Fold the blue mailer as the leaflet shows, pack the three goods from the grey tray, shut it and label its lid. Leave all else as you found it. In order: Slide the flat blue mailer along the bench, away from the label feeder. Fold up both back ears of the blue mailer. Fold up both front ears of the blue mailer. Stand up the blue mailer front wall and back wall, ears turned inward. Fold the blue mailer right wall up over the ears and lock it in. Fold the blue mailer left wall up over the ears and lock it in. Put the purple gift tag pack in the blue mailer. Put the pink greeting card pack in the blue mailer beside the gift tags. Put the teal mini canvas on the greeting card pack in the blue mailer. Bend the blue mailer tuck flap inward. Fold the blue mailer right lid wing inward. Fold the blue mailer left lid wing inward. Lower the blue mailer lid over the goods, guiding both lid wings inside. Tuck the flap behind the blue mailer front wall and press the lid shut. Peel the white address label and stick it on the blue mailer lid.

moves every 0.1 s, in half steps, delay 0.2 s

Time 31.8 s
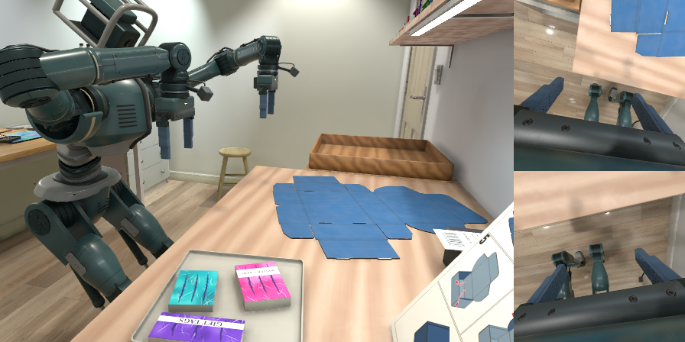C516 R455549455500600500477500403110e405505399 L510536543500600500476500403110e471494606

hold
R500496500 L500496500
R500486500e500486500 L500486500e500486500
R500472500e500472500 L500472500e500472500
R500460500e500460500 L500460500e500460500
R500452500e500456500 L500452500e500456500
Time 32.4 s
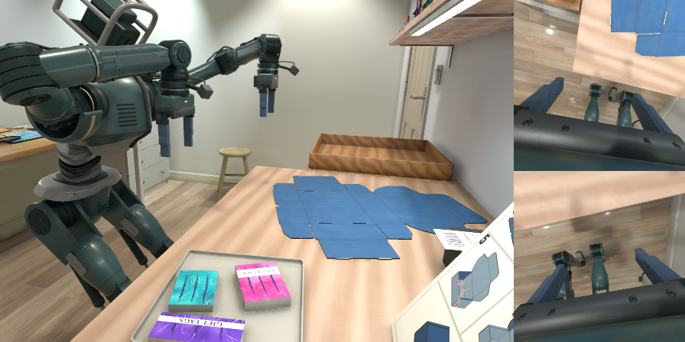C516 R455546455500600500477500403110e405502399 L510533543500600500476500403110e471491606

R500446500e502452501 L500444500e499452497
R500450500e500454500 L500450500e498454499
R500456500e500456500 L500456500e500456500
R500460500e500456500 L500460500e500458500
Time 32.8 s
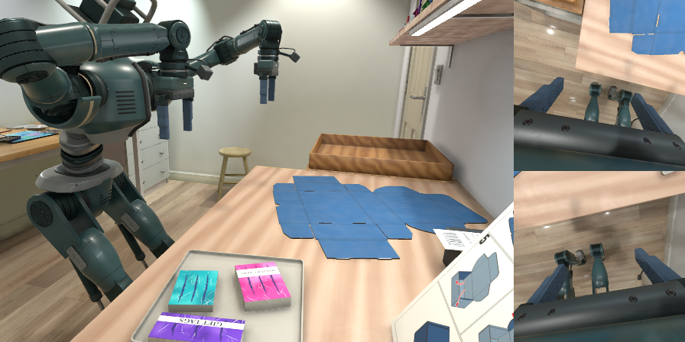C516 R455535455501600500477500403110e405492399 L510522543500600500477500403110e471481605

R500458500e500458500 L500458500e500458500
R500458500e500458500 L500458500e500458500
R500458500e500458500 L500458500e500458500
R500460500e500460500 L500460500e500458500
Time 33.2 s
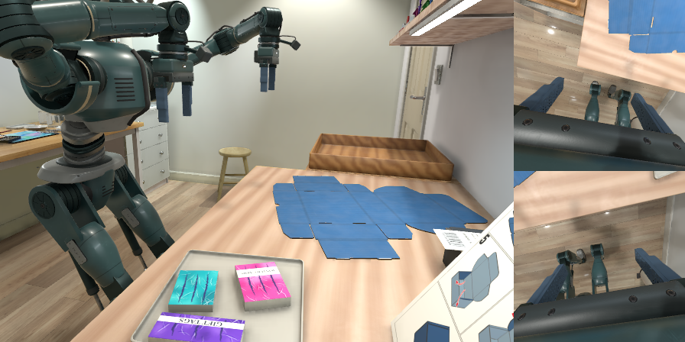C516 R455526455500600500477500403110e405483399 L510513543500600500476500403110e471472605

R500460500e500460500 L500460500e500460500
R500460500e500460500 L500460500e500460500
R500462500e500460500 L500462500e500460500
R500462500e500460500 L500464500e500460500
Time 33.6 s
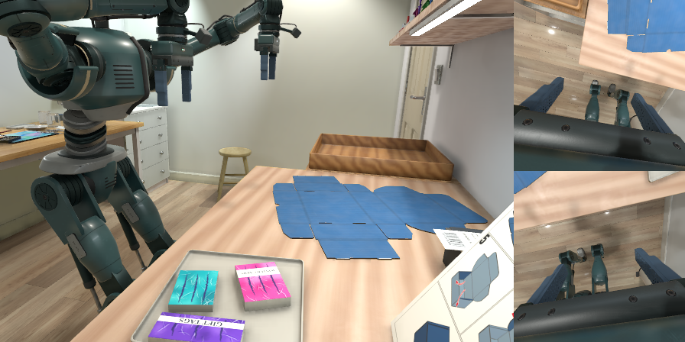C516 R455518455500600500477500403110e405475399 L510505543500600500476500403110e471463605

R500470500e501462498 L500468500e502462501
R500480500e501472498 L500480500e502472504
hold
hold
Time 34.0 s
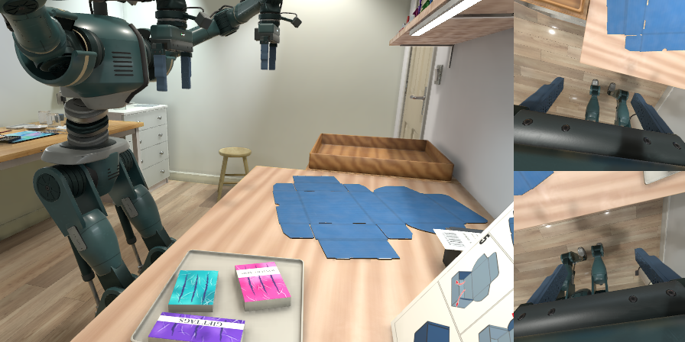C516 R455511455501600500477500403110e405467399 L510498543500600500476500403110e471456606

hold
hold
hold
B501499501
B503496503
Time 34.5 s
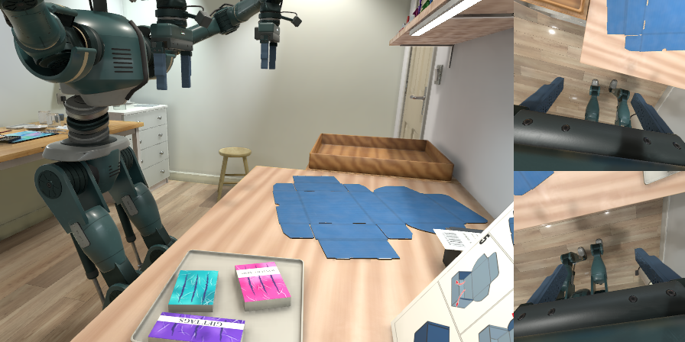C516 R455511455500600500477500403110e405467399 L510498543500600500476500403110e471456606

B507491506
B511486510
B515480514
B518476517
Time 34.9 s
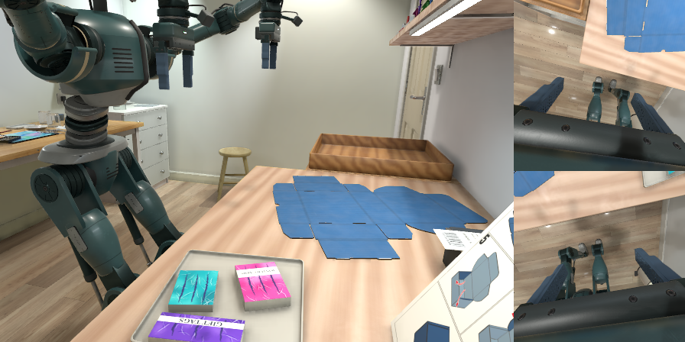C516 R458511453501600500478500402110e409467396 L511498541500600500478500402110e471456603

B522472519
B524469522
B527466524
B528464526
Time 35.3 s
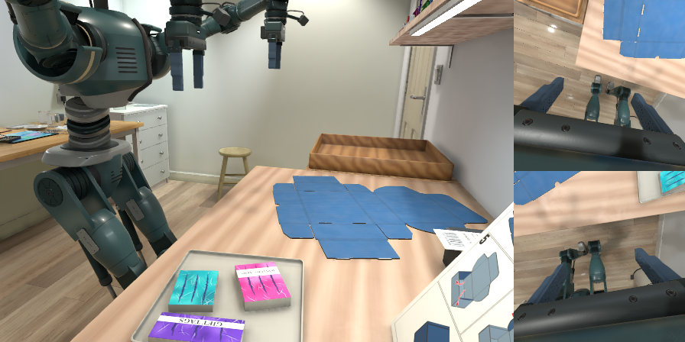C516 R468511444501600500484500401110e422467384 L516498535500600500483500401110e473456595

B529463526
B529463526
B529464526
B527465525
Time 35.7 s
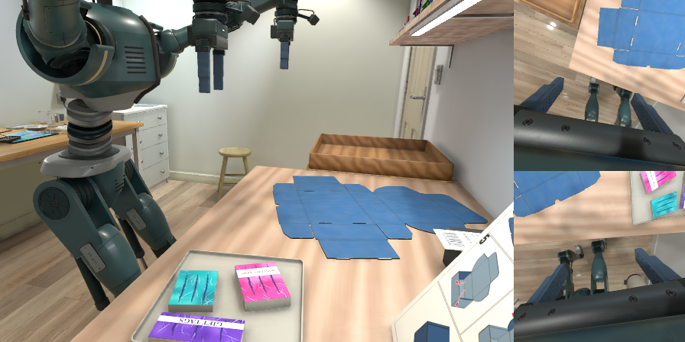C516 R482511433500600500491500400110e441467370 L524498528500600500491500400110e476456585

B525467523
B523470521
B521473519
B518478516
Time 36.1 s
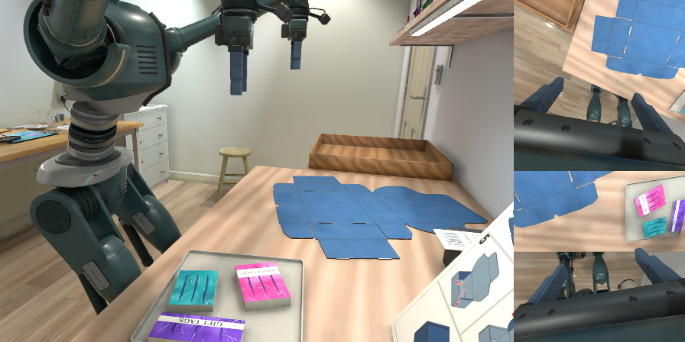C516 R496511425500600500498500400110e459467359 L531498522500600500498500400110e479456575

B514482513
B510487509
B505493505
hold
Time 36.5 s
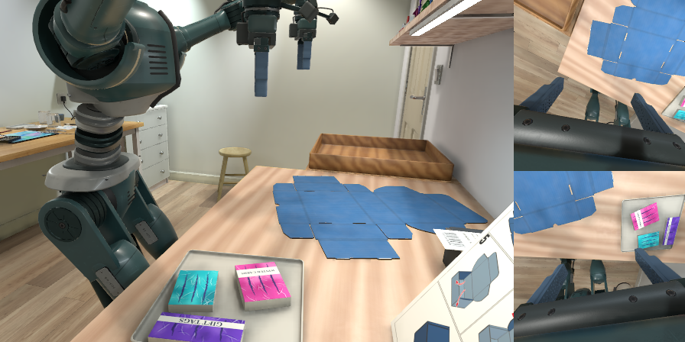C516 R504511420500600500502500400110e470467353 L535498518500600500502500400110e481456570

hold
hold
hold
hold
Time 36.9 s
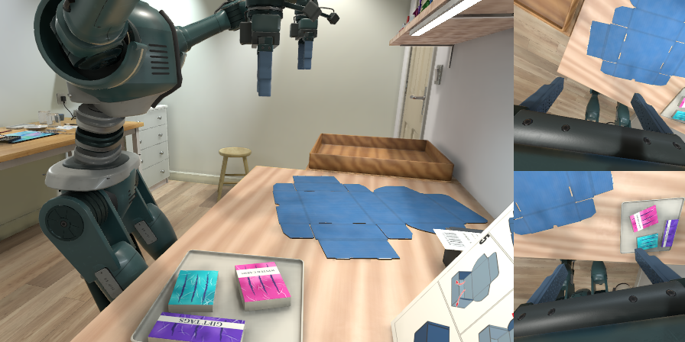C516 R504511420501600500502500400110e471467353 L535498519500600500502500400110e481456569

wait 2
R499500502
R497502508503502502500
R494504517510504504500
R490508527516508508500
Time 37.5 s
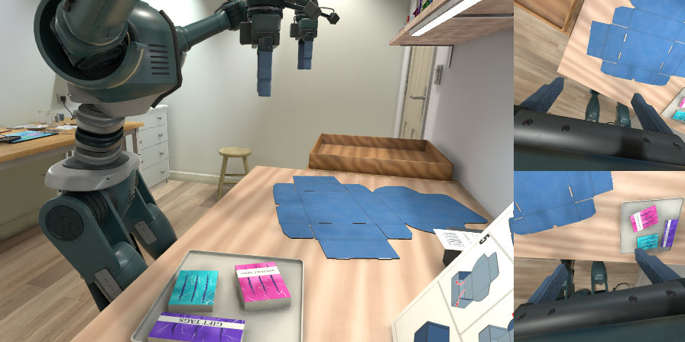C516 R504511420500600500502500400110e471467353 L535498518500600500502500400110e481456569

R486508536521510511500
R484506547526514514500e501508498
R480504558531518518500e498504496
R477500566537522521500e498508496
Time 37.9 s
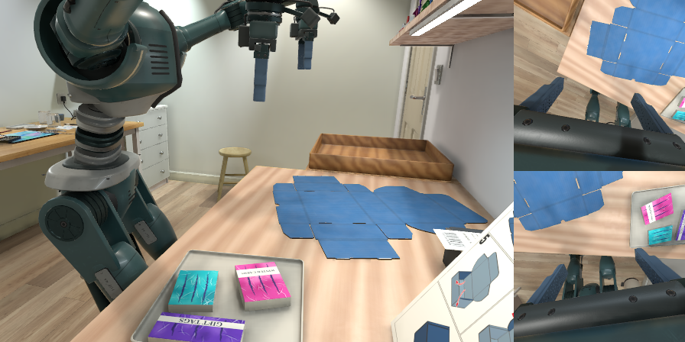C516 R502513427494599513496512401110e471469352 L535498518500600500502500400110e481456569

R476494572539526525500e500516496
R477484578542532531500e502518497
R481472583546536536500e500516496
R487460584549542543500e499518494
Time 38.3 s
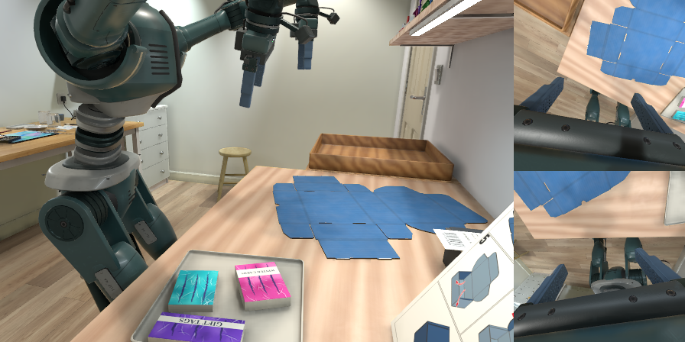C516 R497512441483590540475535410110e472471352 L535498518500600500502500400110e481456569

R497450583550546548500e500520496
R509438579551550554500e499520494
R524430570552554559500e498518496
R542426557551558565500
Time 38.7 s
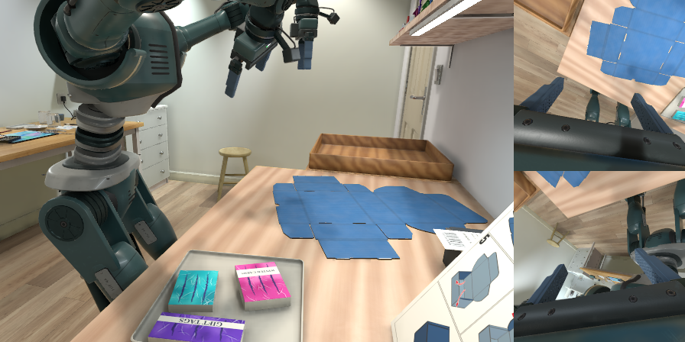C516 R495503458476563574437547439110e472475351 L535498518500600500502500400110e481456569

R562424544550560570500
R579430529550562574500
R596442509547564579500e496518495
R608460490545564583500e496518495
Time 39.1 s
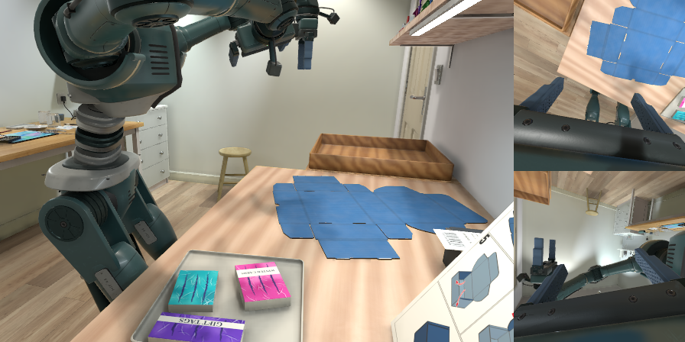C516 R505488470492523597403520487110e472480350 L535498518500600500502500400110e481456569

R617484472544566584500e494518494
R619512455540568587500
R614542440536568589500
R602566429533566590500
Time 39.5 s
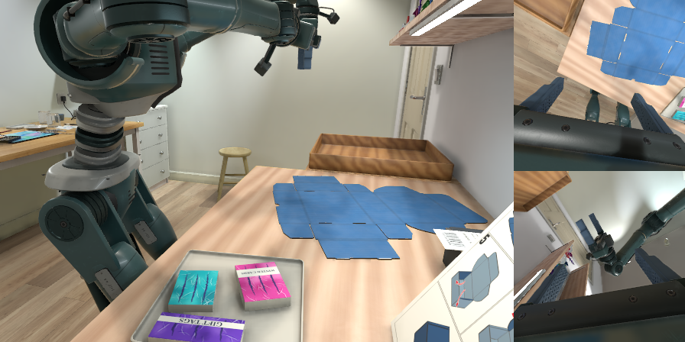C516 R528482467533499594414458530110e471483349 L535498518500600500502500400110e481456569

R584592420530566590500
R562610416526566590500
R536626414521564587500
R511634415516562583500e493522496
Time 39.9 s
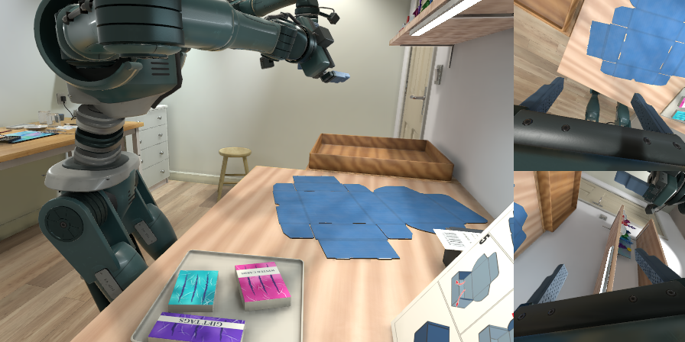C516 R548497452570516569478412542110e469488348 L535498518500600500502500400110e481456569

R486636418510560582500
R462630422505556579500
R442620428501554574500
R429610433498550570500e493516496
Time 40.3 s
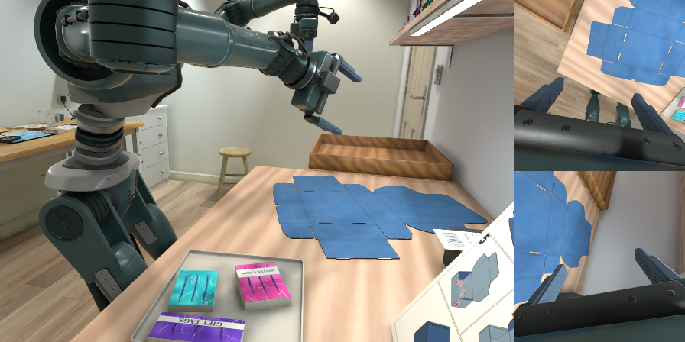C516 R548525434573556539549417526110e468491348 L535498518500600500502500400110e481456569

R419594441494544565500e495516497
R413578447491538558500e497512501
R413564454490534553500e495510497
R417550459491530548500e497510501
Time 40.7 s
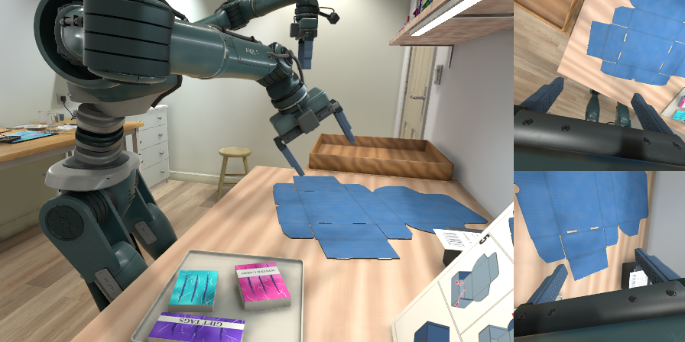C516 R533547421547587516588452503110e467494347 L535498518500600500502500400110e481456569

R423536465489524543500e499508502
R431526470488520537500e498508499
R441518477490516531500
R452512482491512525500
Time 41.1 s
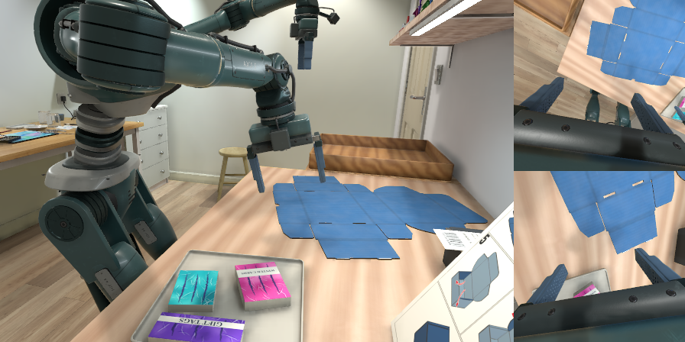C516 R516556412518598502597483486110e466496347 L535498518500600500502500400110e481456569

R465506487494508517500
R479504492495506511500
R489502495
hold
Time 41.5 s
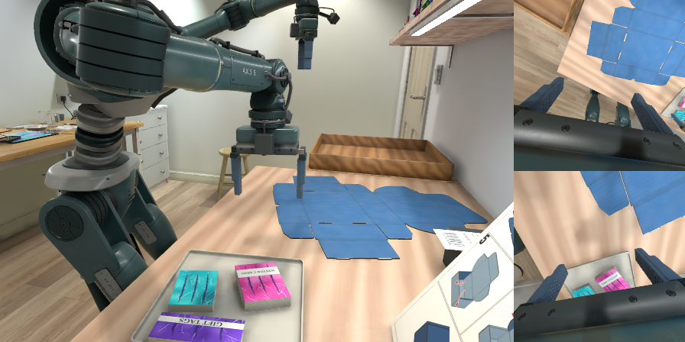C516 R506559408502600495598497478110e466496347 L535498518500600500502500400110e481456569

hold
hold
R511504502500500500460 L507518497500512500460
R522506507500500500460 L512538496500522500460
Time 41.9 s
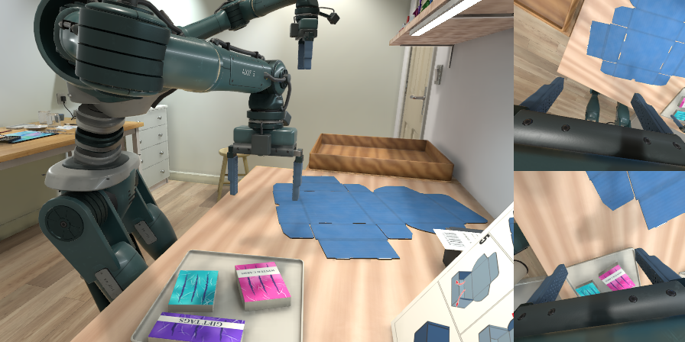C516 R506559408500600494597499477110e466496347 L535498518500600500502500400110e481456569

R534512510500500500460 L518554495502530501460
R542514512500500500460 L520558494502534501460
R546516513500500500460 L521558492502536501460
R548516514500500500460 L520558491502536501460
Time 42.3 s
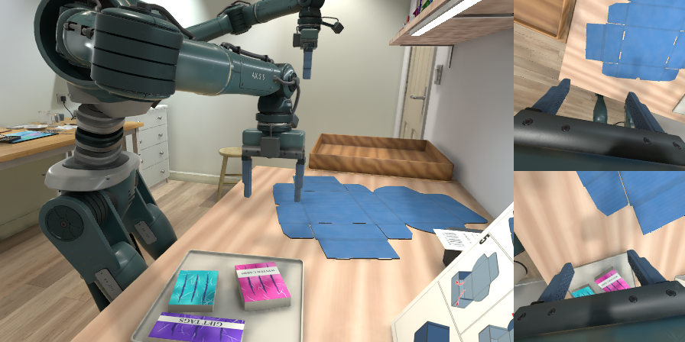C516 R512561410500600494597499477078e470498350 L539508517500600501482501402081e485461568

R548516514501500498460 L519560493502536501460e517524487
R546516513501500498460 L519560493500536500460e515520488
R546516513500500500460 L520558494500536500460e515524488
R546516513500500500460 L520558494502536501460
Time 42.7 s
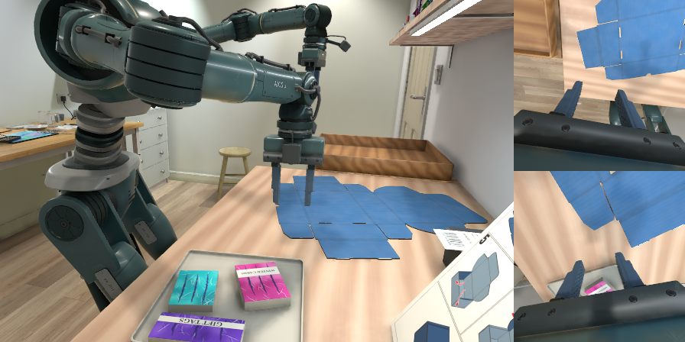C516 R522564413500600495597499477042e477500355 L543520516499600502457501410045e488466566

R546516513500500500467 L520560494502536501463
R547516511 L520560491501536498500
R546516513 L519560493501536498500
R546514513 L520558494502536501500
